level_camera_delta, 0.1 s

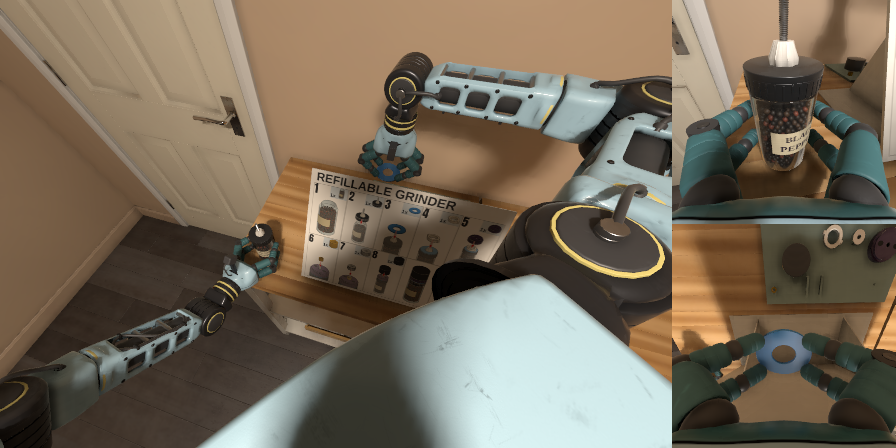R 122 454 435, 0 100 0, 96 0 -30, 32, tips 19 -24 110, 19 24 109, -19 24 111, -19 -26 111. L -192 626 337, 44 17 88, 90 0 -44, 49, tips 18 32 131, 19 -34 131, -19 -34 131, -19 32 131. Base. Head -35 57. Camera 1555, 0 84 55, 100 0 0

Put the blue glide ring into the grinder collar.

R447461507500500500485t500503498i500495498m500494497r500507497 L501502500500500500485t500469490i501551473m501552473r501451474 B500500500 E501500
